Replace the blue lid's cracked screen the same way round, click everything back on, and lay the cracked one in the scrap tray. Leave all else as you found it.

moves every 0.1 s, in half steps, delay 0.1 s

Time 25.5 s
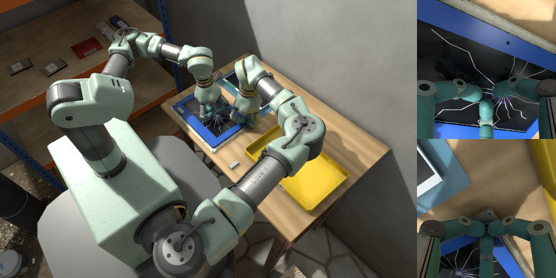C555 R520702409500600500463500407006t500489633i510506633m490506633e545637344 L489704422511599491599489501014t500517630i511492626m488493628e420648458

Rt500507494i488492490m513493490
Rm513493491
hold
R502496501
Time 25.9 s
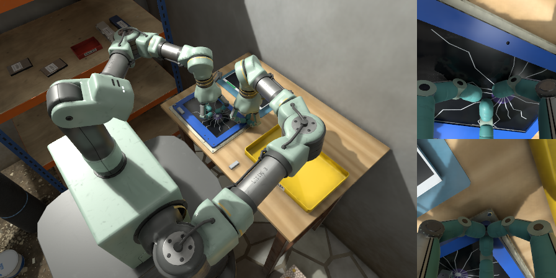C555 R520703409500600500463500407004t500489631i509505632m491505632e545638344 L489704422511599491599489501014t500517630i511492626m488493628e420648457

R502488501
R502480501
R502474501
R502474501
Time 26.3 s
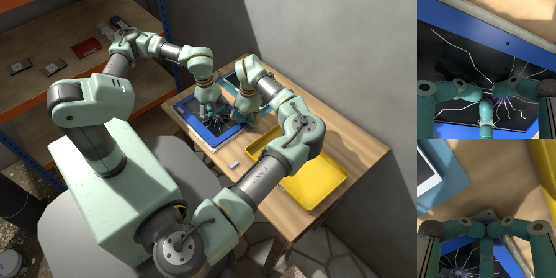C555 R520702409500600499463499407004t500489632i509505632m492505633e545637344 L489704422511599491599489501014t500517630i511491626m488493628e420648457

R503478499
R501488498
hold
hold
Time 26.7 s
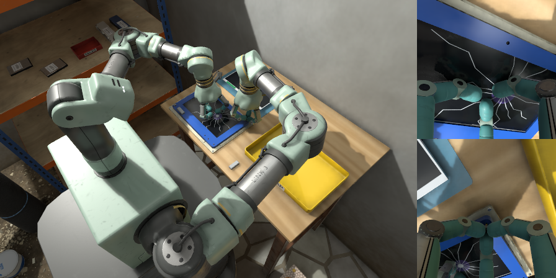C555 R520698409500600500463500407004t500489632i509505632m492505633e545635344 L489704422511599491599489501014t500517630i511492626m488493628e420648458

hold
hold
R528492501500522500500
R555488503500544500500
R582502506502570501500
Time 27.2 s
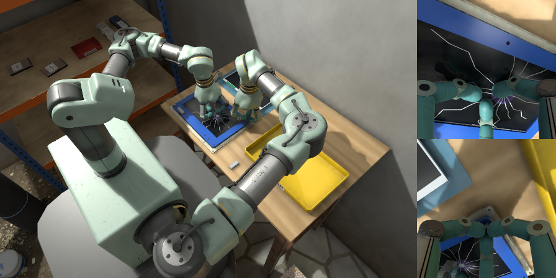C555 R521698409500600500460500409004t500489632i509505632m492505633e545634344 L489704422511599491599489501014t500517630i511492626m488493628e420648458

R585526505502580501500
R563550505502570501500
R536558502500550500500
R513544501500528500500
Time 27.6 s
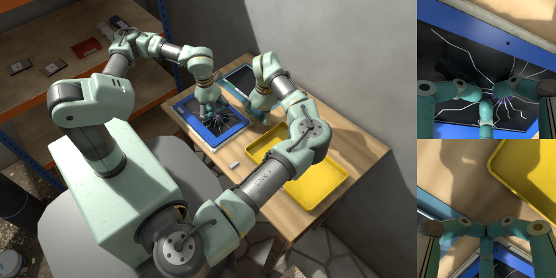C555 R533702410500600500428500431004t500489632i509505632m492505633e547637342 L489704422511599491599489501014t500517630i511491626m488493628e420648458

R504526500
Ri488494491m512493490
hold
hold
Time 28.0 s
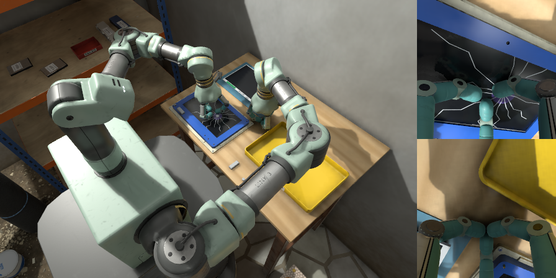C555 R534706410500600500422500438004t500489632i509505632m492505633e547641342 L489704422511599491599489501014t500517630i511492626m488493628e420648457

hold
Rt500504497i494497496m506496495 L498504495497500501500
R500500500t500501500i499500500m501500500 L497472497502498501500t500504503i506498506m495497504
Rt500498500i501501500m499501500 L487452501504496502500t500505503i507498506m494496504
R499500497t500497500i503502500m497502500 L471440507504494502500i506497504m495497502
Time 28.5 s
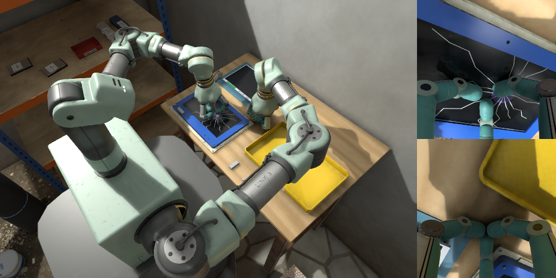C555 R534706411500600500422500438004t500489632i509505632m492505633e547641341 L489704421510599492600491501017t500518631i513492628m486492630e420647457

Rt500495500i504502500m496502500 L447450513503492503500
R498496495t500492500i508504500m491505500 L430470517504492506500i502499501
R498474495502496501500t500494500m493504500 L421488519504492506500
R494452500502488501500i505503500 L417494522504494506500
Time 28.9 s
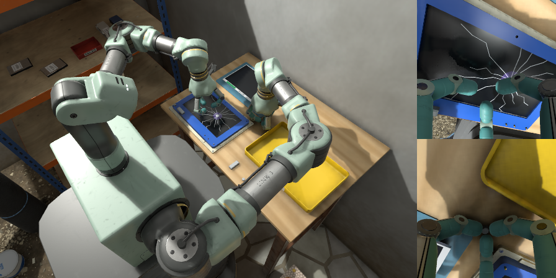C555 R534706411500600500422500437014t500484632i513507632m488507632e548641341 L483697424508599494600492505027t500522633i518489632m481489632e415642458

R462440508506474502500 L415498523504494506500
R422442520510460502500 L415498523504494506500
R379460530514450504500 L415498523504492506500
R355476537514448504500e456506544 L415498523506492507500
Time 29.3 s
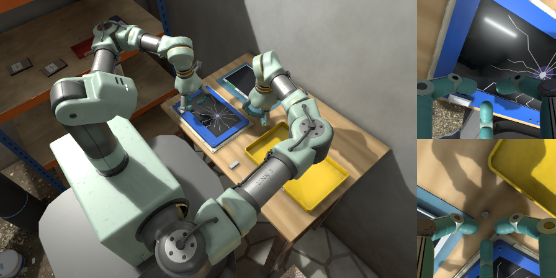C555 R530699412499600502429501430024t500480632i517510632m483510632e547637342 L469696428506600496600495508028t500522633i519489633m481489632e402641458

R344490541513448505500 L417498522506492507500
R340496540513448505500 L422502520506494507500
R342498541513448505500 L444514514504494506500
R350502537513450505500 L465526507
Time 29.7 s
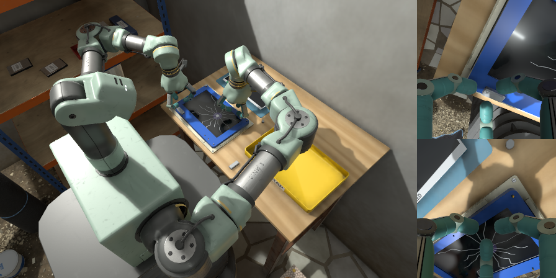C555 R507696419495600509451505413024t500480632i518510632m483510632e539637349 L456696432503600499599497512028t500522633i519489633m481489632e389640455

R389516527511460505500 L485532500
R433530515509472504500 L496526498501498503500
R472528504 L499516497
R492518499 L502506496
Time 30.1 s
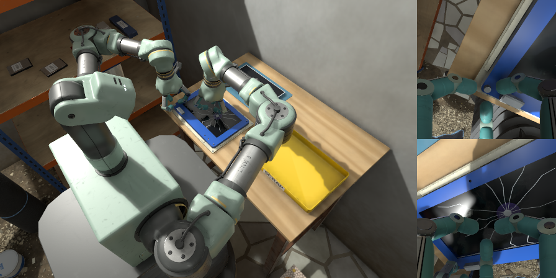C555 R487698424490599513473510404024t500480632i518510632m483510632e530640357 L452701433501600500599499514028t500522633i519489633m481489632e385642454

hold
hold
hold
hold
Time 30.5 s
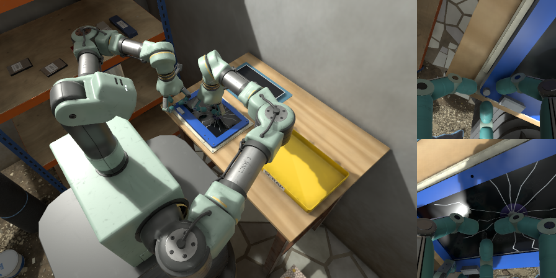C555 R486701424489598514476511404024t500480632i518510632m483510632e530642357 L452702433500600500599500515028t500522633i519489633m481489632e385642454

hold
hold
R500496496 L502498496
hold
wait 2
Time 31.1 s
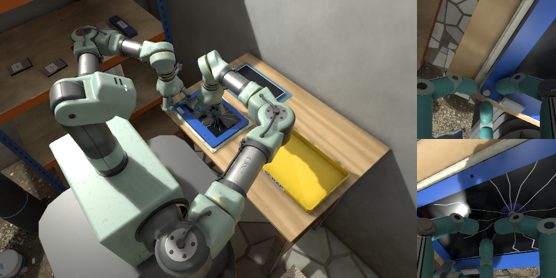C555 R486701424489598514476511404024t500480632i518510632m483510632e530642357 L452702433500600500599500515028t500522633i519489633m481489632e386642454

Lt500495500i496502500m503502500
L499500497t500494500i496503500m504502500
Li496503500m504502500
Lt500496500i496503500m504502500
Lt500496500i495502500m504503500
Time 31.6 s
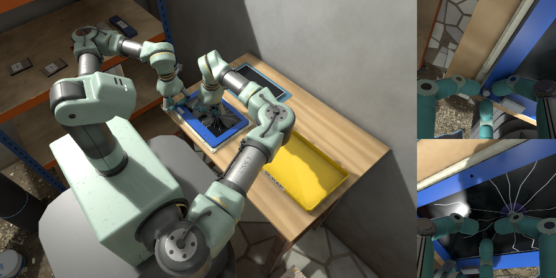C555 R486701424489598514476511404024t500480632i518510632m483510632e530642357 L452702433500600500599500515018t500516633i515492633m485491632e386642454

R500500496 L501500498t500496500i495502500m504503500
R500508496 L501502498t500496500i495502500m504503500
R500518496 L501504498t500495500i495503500m504502500
R500528496 Li500501499m504502500
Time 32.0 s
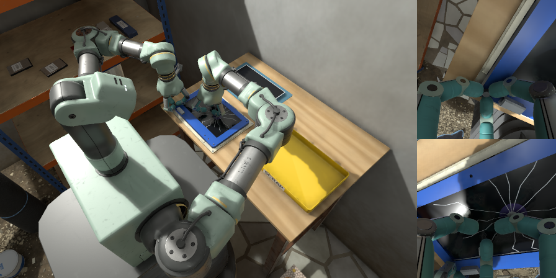C555 R486702424489598514476511404024t500480632i518510632m483510632e530642357 L452703433500600501599500515009t500512633i511493634m489494632e386643454

R500532496 Lt500500499i497502497m502501499
R500536496500498500500 Lt500497497i492505493m506504495
R497542497i502501504 Lt500494495i486508489m510506492
Ri503502506 Lt500492494i485509488m511506491
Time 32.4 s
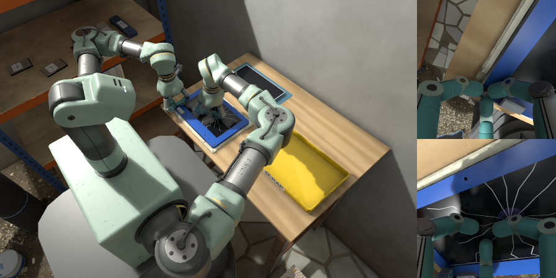C555 R486704424490599514476511404022t500480632i515508628m482509632e530644357 L452703433500600501599500515007t500510632i512493633m491495631e386643454

R498540499i503503507 L501500498t500493495m510505493
Rt500502500i502502504m503500500 L501494498
Rt500506498i498500501m507497497 L501486498i485508489
Rt500509496i494497498m511495494 L501478498
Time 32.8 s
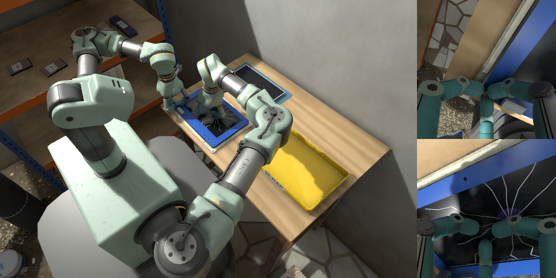C555 R486704424491599513476510403021t500481631i515508627m483509631e529643357 L452703433500600501599500515006t500510631i512494633m491495631e386643454

L501472498
Rt500502499i496497502m505498498 L501472498t500492495i486507489m510505492
Rt500498501i499499505m499501502 L500478500
Rt500495503i504502508m496503504 Lt500494497i491505493m507503495
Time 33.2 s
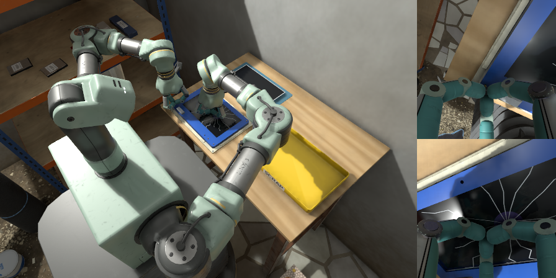C555 R487705423492599512476510403002t500489627i508504621m492504626e529643357 L452699432500600501599500515004t500510632i509495633m491495632e386642454

Rt500495504i506504509m495503504
Rt500495504i507506510m495504505
Rt500495504i508506510m494503505
Rm495503505
